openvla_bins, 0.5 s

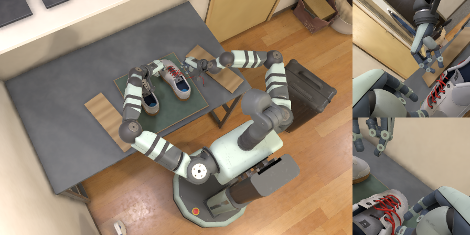R 40 -245 1563, -43 38 82, -57 -82 8, 4, tips 12 27 104, 13 51 105, 5 36 62, -8 34 56. L -75 -225 1496, 16 15 98, -66 76 0, 9, tips 13 -24 105, 13 -54 105, 5 -36 62, -8 -34 55. Base. Camera 2260, 6 -35 -94

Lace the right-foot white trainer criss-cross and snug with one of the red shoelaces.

120 133 114 142 166 126 16 128 128 128 128 128 128 128 128 128 128 128 128 128 128 128 128 128 128 27 128 128 128 128 128 128 128 128 128 128 128 128 128 128 128
